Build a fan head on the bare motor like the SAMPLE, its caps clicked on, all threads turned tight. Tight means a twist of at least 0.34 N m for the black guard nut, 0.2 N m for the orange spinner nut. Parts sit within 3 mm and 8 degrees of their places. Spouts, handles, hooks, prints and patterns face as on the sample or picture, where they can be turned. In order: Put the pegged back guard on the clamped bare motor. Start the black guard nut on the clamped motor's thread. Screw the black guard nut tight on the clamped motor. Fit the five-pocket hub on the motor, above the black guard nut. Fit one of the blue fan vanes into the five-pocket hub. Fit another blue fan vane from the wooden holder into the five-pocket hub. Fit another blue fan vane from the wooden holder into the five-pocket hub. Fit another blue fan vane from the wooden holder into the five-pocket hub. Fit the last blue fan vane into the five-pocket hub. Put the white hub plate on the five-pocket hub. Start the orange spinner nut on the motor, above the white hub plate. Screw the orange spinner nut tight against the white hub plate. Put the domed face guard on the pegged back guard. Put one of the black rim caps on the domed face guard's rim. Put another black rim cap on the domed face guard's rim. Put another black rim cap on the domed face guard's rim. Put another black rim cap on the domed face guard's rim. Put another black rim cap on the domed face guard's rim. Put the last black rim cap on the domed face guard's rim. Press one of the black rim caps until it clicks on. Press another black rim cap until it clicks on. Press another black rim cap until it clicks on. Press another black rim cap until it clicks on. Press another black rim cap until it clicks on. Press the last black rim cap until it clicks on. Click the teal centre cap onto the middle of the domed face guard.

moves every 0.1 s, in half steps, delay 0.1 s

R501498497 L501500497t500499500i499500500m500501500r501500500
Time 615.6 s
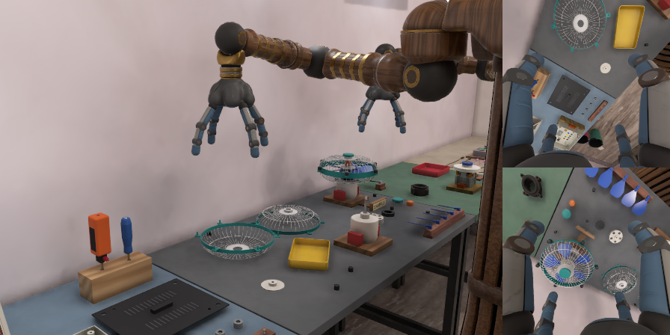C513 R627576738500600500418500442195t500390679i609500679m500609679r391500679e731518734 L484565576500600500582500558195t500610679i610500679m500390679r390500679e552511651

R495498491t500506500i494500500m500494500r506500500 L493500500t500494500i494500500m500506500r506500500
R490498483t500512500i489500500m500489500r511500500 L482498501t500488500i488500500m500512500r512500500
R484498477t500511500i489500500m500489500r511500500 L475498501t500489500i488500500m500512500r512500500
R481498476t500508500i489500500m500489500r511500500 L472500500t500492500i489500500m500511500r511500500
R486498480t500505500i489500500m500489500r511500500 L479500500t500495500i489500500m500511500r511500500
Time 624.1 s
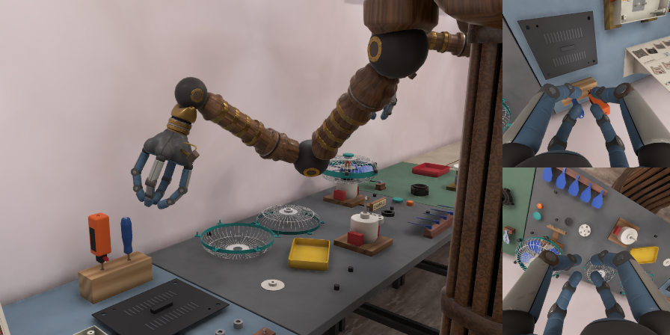C513 R613559695500600500412500453032t500474679i526500678m500525679r474500678e717501685 L435594542465592483488478403032t500526679i525500678m500475678r475500678e541578594

L501504495497508499500
hold
L501500497500502500500
hold
hold
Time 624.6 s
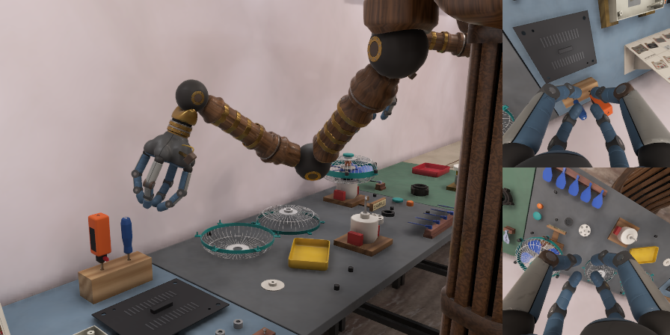C513 R613559695500600500412500453032t500474679i526500678m500525679r474500678e717501685 L435595542464592484482476404032t500526679i525500678m500475678r475500678e542580592

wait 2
L499496498
L496492498499500503500
L494486497499500505500e499506494
L491480496500498507500e496508489
L488476495500498507500e492508486
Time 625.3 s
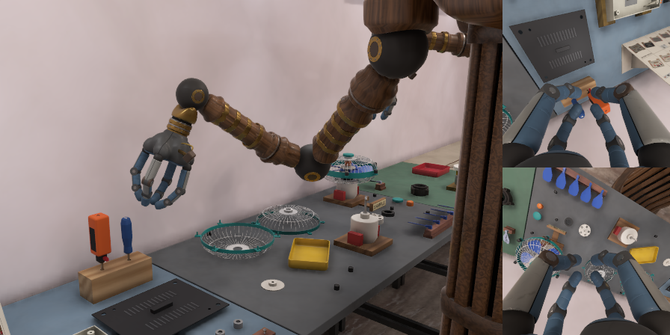C513 R613559695500600500412500453032t500474679i526500678m500525679r474500678e717501685 L434593542462591483483475405032t500526679i525500678m500475678r475500678e542581591

L484472496500500507500e490508483
L483470498499502510500e491512480
L483466498500502512500e491514477
L482462501500502512500e490516476
L482460501498502513500e490516471
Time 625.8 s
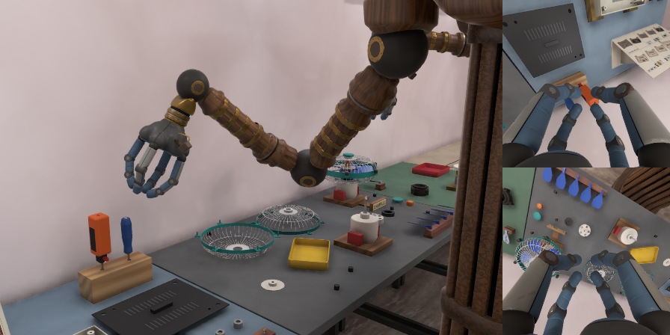C513 R613559695500600500412500453032t500474679i526500678m500525679r474500678e717501685 L428583542453587482485473405032t500526679i525500678m500475678r475500678e538584585

L484462505499502514500e491520468
L486460508499502514500e491520466
L487460513498504513500e492520463
L489462516498506513500e493522460
L493468520499508514500e496524458
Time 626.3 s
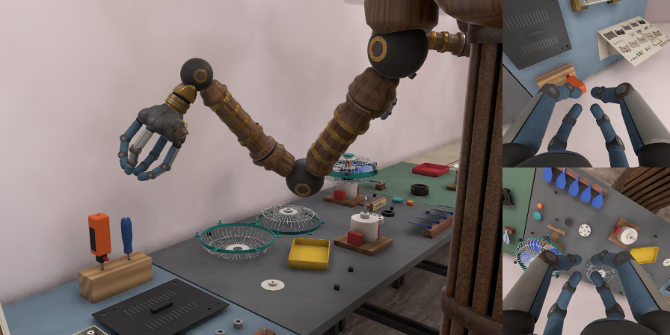C513 R613559695500600500412500453032t500474679i526500678m500525679r474500678e717500685 L424573545444581482486470406032t500526679i525500678m500475678r475500678e535588577

L498472524498508513500e500526456
L503478528499510510500e500524456
L506484534501512509500e501524455
L509490539501512509500e503522454
L511494542500514507500e503520454
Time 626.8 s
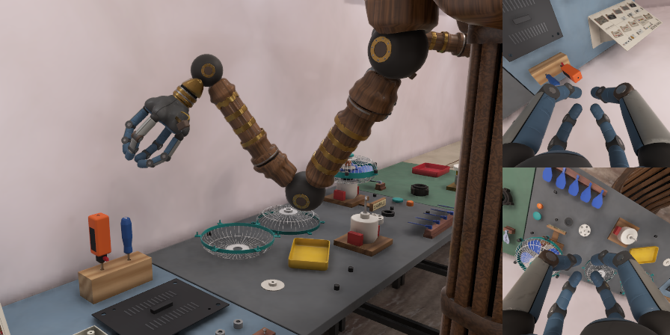C513 R613559695500600500412500453032t500474679i526500678m500525679r474500678e717501685 L424567553435575486481467408032t500526679i525500678m500475678r475500678e535595565

L511500547499518503500e500518456
L511506549500520500500e496514458
L511508549502522499500e494510462
L509510551501524497500e491508466
L507510547500526496500e488504468
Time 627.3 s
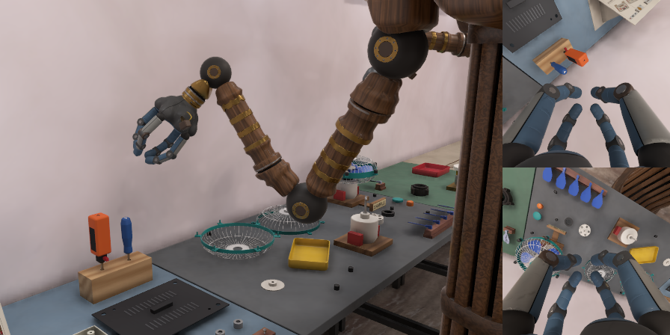C513 R613559695500600500412500453032t500474679i526500678m500525679r474500678e717501685 L426568567432574497466465412032t500526679i525500678m500475678r475500678e534599554

L507512544500526496500e487502470
L507514540500526496500e486502471
L509514539499526494500e484500472
L510516536496524493500e484498472
L512518532496524493500e485498474
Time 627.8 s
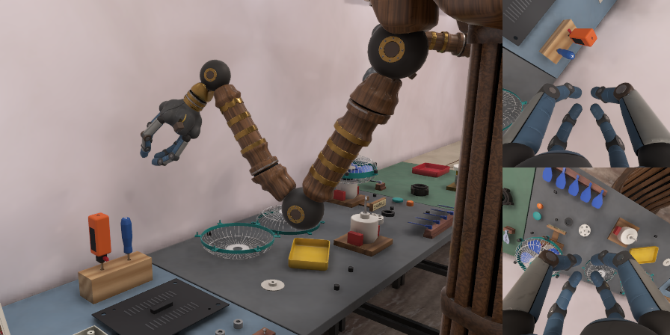C513 R613559695500600500412500453032t500474679i526500678m500525679r474500678e717501685 L429572580437577510445465424032t500526679i525500678m500475678r475500678e531600545

L514522529498524492500e487500473
L517522525498522492500e488500472
L518524522498520492500e489498474
L521526520497520490500e490498476
L522526517497520490500e491498477
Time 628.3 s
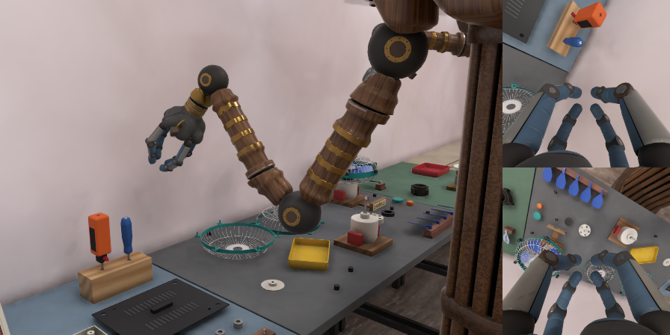C513 R613559695500600500412500453032t500474679i526500678m500525679r474500678e717501685 L434580589447582519427467439032t500526679i525500678m500475678r475500678e528600536

L523526515497518490500e492500479
L521526513498516489500e495500480
L522524510499516491500e495500480
L521524508498514492500e496500481
L520522507498512492500e495500484
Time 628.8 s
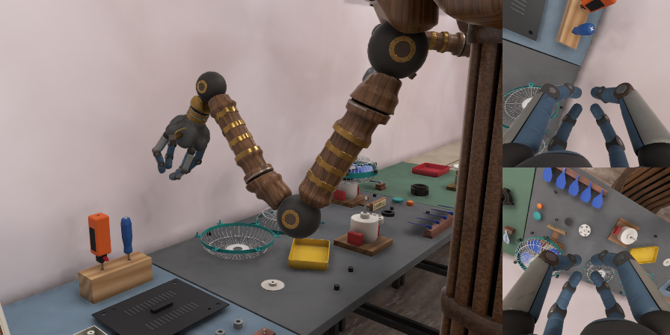C513 R613559695500600500412500453032t500474679i526500678m500525679r474500678e717501685 L440588593457587524417472452032t500526679i525500678m500475678r475500678e527601530

L520520507498512492500e495498487
L518518503498510492500e495498487
L517516502499508494500e496498489
L514512501500508496500e498498492
L512510500500506496500e497498495
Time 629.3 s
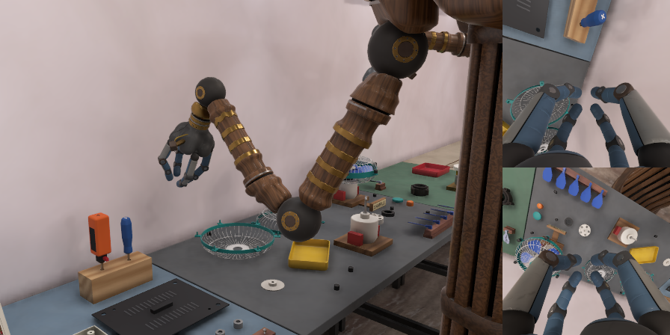C513 R613559695500600500412500453032t500474679i526500678m500525679r474500678e717501685 L444593595464590526412476460032t500526679i525500678m500475678r475500678e527601527

L509506499498504497500e495498496
L506502499499502498500
hold
L502498499
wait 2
R494504494500498500500 L508500493496502498500
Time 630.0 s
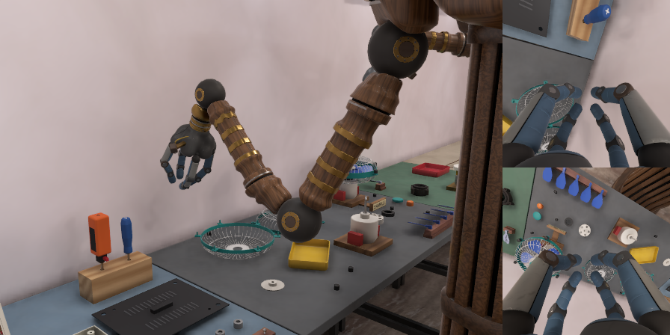C513 R613559695500600500412500453032t500474679i526500678m500525679r474500678e717501685 L446594595466591526410478462032t500526679i525500678m500475678r475500678e527601526

R487510489500496500500 L513500490495504496500e486492488
R484514489500496500500 L516502488494506494500e471484459
R483514487500496500500 L517500485494506494500e453472432
R480516486500496500500 L519504482493506492500e443464420
R479516487501494502500 L521506481492506491500e449462428
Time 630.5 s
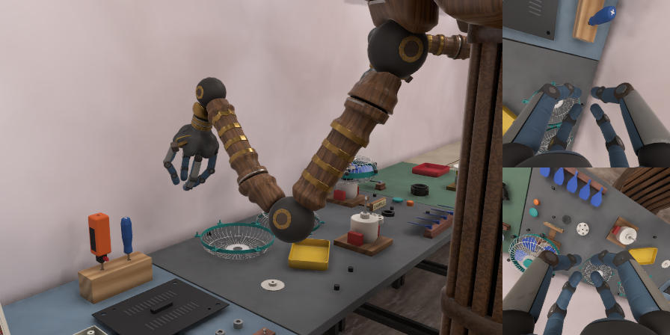C513 R609563693500600499413500450032t500474679i526500678m500525679r474500678e713502686 L449595593471593522408479467032t500526679i525500678m500475678r475500678e522598517

R479516487501494502500 L521506481492508491500e458464444
R480516486500496500500 L522504482492508491500e463464452
R481518488500496500500 L523504484492506491500e463464457
R479518487500494500500 L523504484491508489500e462462460
R464530477500490500500 L539514475485514483500e450444446
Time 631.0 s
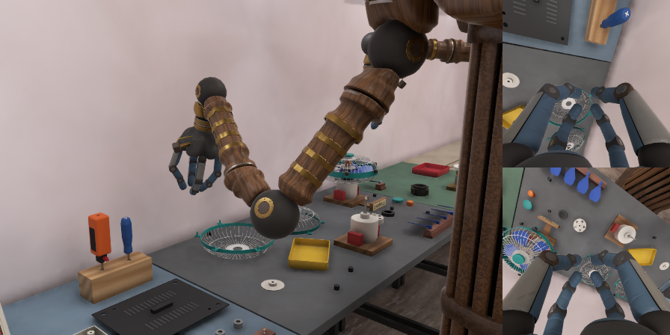C513 R602568690500600499416500445032t500474679i526500678m500525679r474500678e706505688 L456597587480597515404484475032t500526679i525500678m500475678r475500678e509587499

R444546468501486502500 L558526464479522475500e438424434
R431558462501484502500 L555540475477526472500e432414447
R422564458500482500500 L531564517482528478500e423406480
R417570454500480500500 L506582557490530487500e416400510
R413574454501480502500 L489586576496528493500e429424542
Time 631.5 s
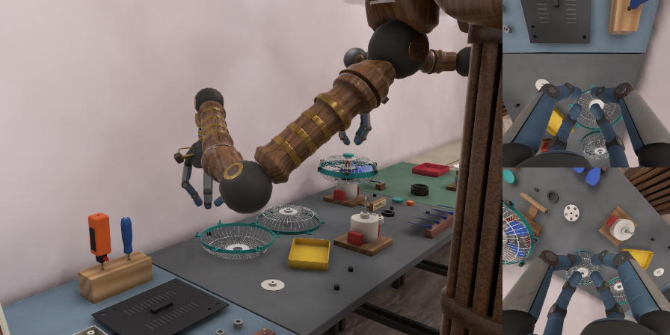C513 R582585679501600499426500433032t500474679i526500678m500525679r474500678e686514689 L466612588499600500400499500032t500526679i525500679m500475678r475500678e491564489

R415572455501480502500 L481582583501526497500e458468566
R416570452501478502500 L482580585503524501500
R416570452502480503500 L484580579504524502500
R416570452502480503500e407536476 L486574566504520502500
R416570452501480502500e406534470 L489564553504514502500
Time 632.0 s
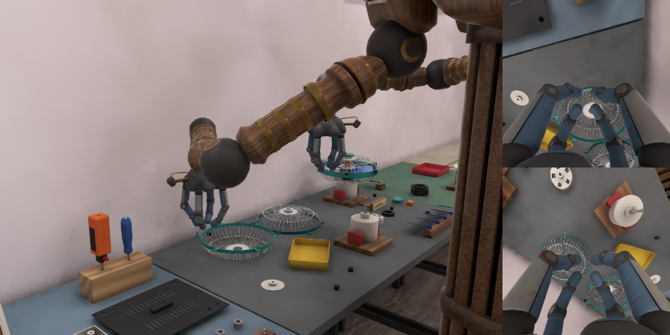C513 R560603668501600500439500421032t500474679i526500678m500525679r474500678e665522686 L461633607501600499402501520032t500526679i525500679m500475678r475500678e485561504

R414570453499480503500e404536463 L494546534503510501500
R414570453499478503500e406536458 L499528519
R414570453502478503500e406536451 L501510509
R414570453502480503500e407536444 L504500502502502503500
R416570452501480502500e407534436
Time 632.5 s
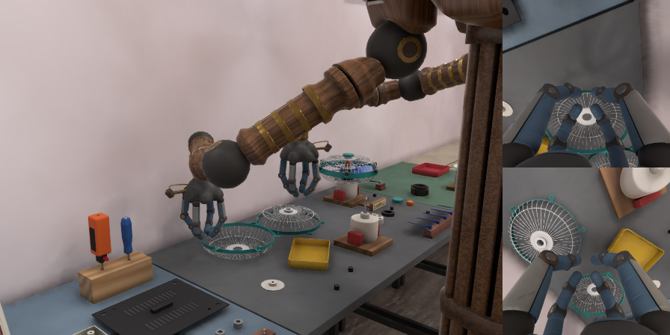C513 R536623656501600500456500410032t500474679i526500678m500525679r474500678e639531676 L459642613501600500403501526032t500526679i525500679m500475678r475500678e485563512

R417570454501480502500e407532429
R420564459500482504500e415530427
R433554465500484504500
R454538473502488503500
R475520485502494503500
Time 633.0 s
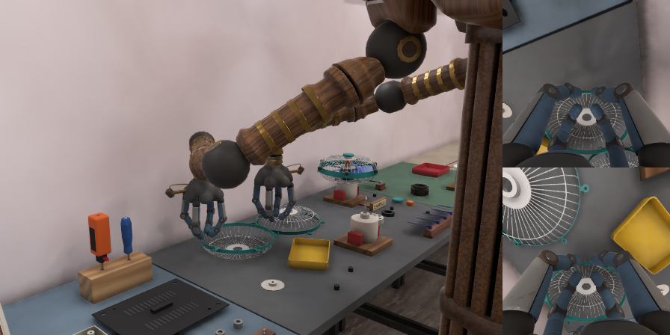C513 R515641645502600499472500404032t500474679i526500678m500525679r474500678e615539658 L459643613500600500404500527032t500526679i525500679m500475678r475500678e485563512

R491506496
hold
R503496501
hold
hold
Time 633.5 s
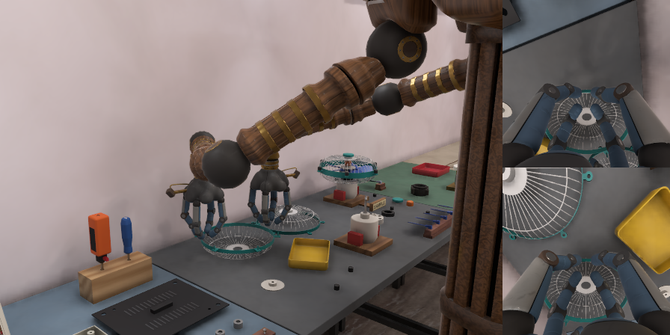C513 R512643644500600500474500404032t500474679i526500678m500525679r474500678e612541654 L460642613500600500404500527032t500526679i525500679m500475678r475500678e485563512

hold
R504496500 L502496499
hold
hold
hold
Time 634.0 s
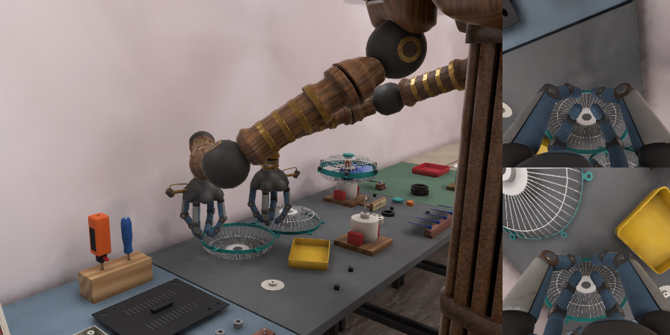C513 R512642644500600500474500404032t500474679i526500678m500525679r474500678e612541654 L459642613500600500404500527032t500526679i525500679m500475678r475500678e485563512

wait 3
R503508498 L503506498
R501518497 L503518498500498500500
R501530497 L503530498
R501536497 L502536499
R502532496 L503532498
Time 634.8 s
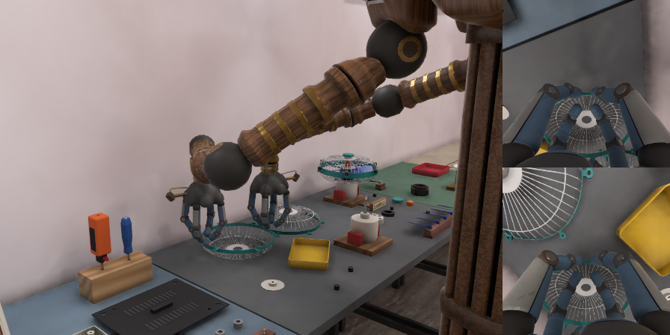C513 R512646644500600500474500404032t500474679i526500678m500525679r474500678e611543652 L459646613500600500403500526032t500526679i525500679m500475678r475500678e486565513

R503522498 L503522498
R503510501 L504510500
hold
L502498499
hold
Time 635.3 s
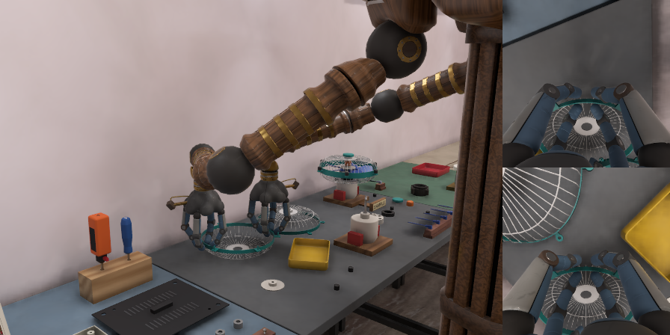C513 R512652644500600500474500404032t500474679i526500678m500525679r474500678e611546650 L460652613500600500403500526032t500526679i525500679m500475678r475500678e487567513

Rt500503500i498500500m500498500r502500500 Lt500497499i498500500m500502500r502500500
Rt500505500i496500500m500495500r504500500 Lt500495499i496500500m500504500r504500500
Rt500505500 Lt500495500i496500500m500504500r504500500
Rt500505500i496500500m500495500r504500500 Lt500496500i495500500m500505500r505500500
Rt500505500i496500500m500495500r504500500 Lt500496500i495500500m500505500r505500500
